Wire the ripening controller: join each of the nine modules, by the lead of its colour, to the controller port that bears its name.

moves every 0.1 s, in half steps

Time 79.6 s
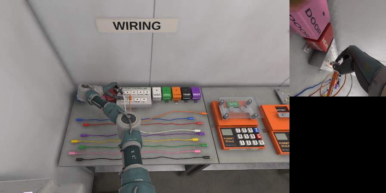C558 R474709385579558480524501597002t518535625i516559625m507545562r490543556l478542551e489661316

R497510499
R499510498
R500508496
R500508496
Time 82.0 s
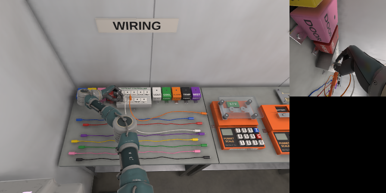C558 R473714385581556482524496597004t515533624i515562625m507543571r490541562l479539557e485664314

Rt500493501i499506501r500500502l500500503
Rm499500502r500500502
Ri500501500r500500502l500500502
Ri500499500m500500501r500500502
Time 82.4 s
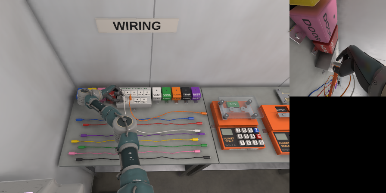C558 R473714385581556482524496597010t515529624i515565625m506543574r490541564l478539559e485664314

Rr500500502
hold
R501496497502500504500
R504492498502500510500
R508490499502500514500e532490509
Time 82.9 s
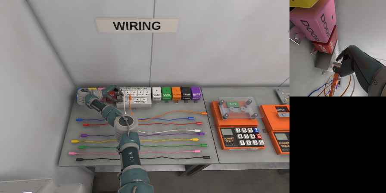C558 R473713385579559483524496597010t515529624i515565626m507543574r490540566l478539560e487664315

R508490499501500517500
R508490499500500515500
R508492499502500514500
R506492498502500510500
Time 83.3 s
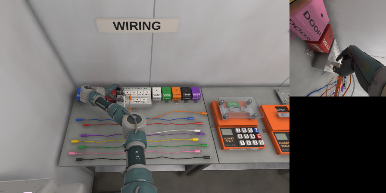C558 R474712385572567483524498597010t515529624i515565626m507543574r490540566l478539560e495662316

hold
hold
hold
hold
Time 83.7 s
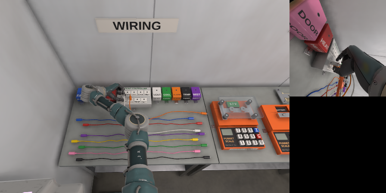C558 R475712385571569484524498597010t515529624i515565626m507543574r490540566l478539560e497662316

Rt500501500i500498500
R501498497t500505500i500495500
Ri500494500
Rt500504500i501494500
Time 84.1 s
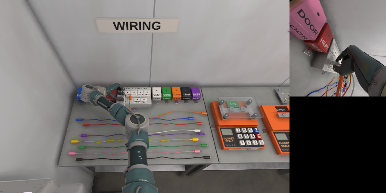C558 R475712385571569484524498597004t515532624i515560626m507543574r490540566l478539560e497662316

R498500496t500499500i501494500
Rt500506498i501493497l501500499
Rt502520493i503481492m500500497r500500498l501500497
Rt504531486i506472485r500500497
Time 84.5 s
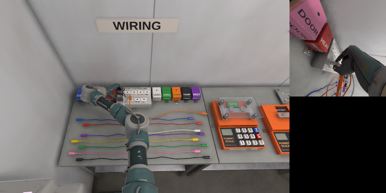C558 R475712385571569484524498597002t515533624i516557625m507543573r490540564l479539558e497662316

Rt504533485i506470484m500500497l501500497
Rm500500497r500500497l501500497
Rm500500497r500500497
R497500497498500496500m500500497r500500497l500500498
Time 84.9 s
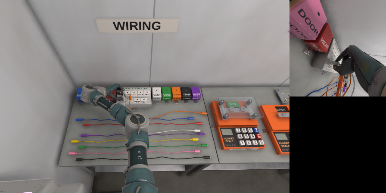C558 R475712385571569484524498597001t515534624i516557625m507544569r490540561l480539555e497662316

R495500498498500490500i506469484m500500497r500500497l500500498
R494502496500500489500
R495506493506500493500m500500497r499501498l500501498
R499510492511500495500
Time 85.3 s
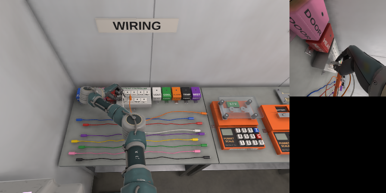C558 R474712385575564485524494597001t515535623i516558625m507544566r490541558l479540552e494662316

R499512492512500497500i506469483m500500497r500501498
R499516492512500497500
R499518492510500498500t506530486m500501498r500501499l500501499
R499518492510500498500
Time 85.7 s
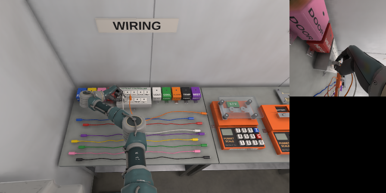C558 R474713384576564491524485596000t513536623i516559626m507544563r490542556l478541551e494664315

R498518490510500498500
R498518490508500499500t507527488r499502499
hold
R499516492
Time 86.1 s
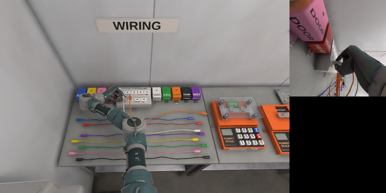C558 R474714384577563494524479595000t512538622i516561626m507545563r490543556l478541551e494666315

hold
Rt510525489i507466482l500501500
R499518492499500498500
R496520491502500495500
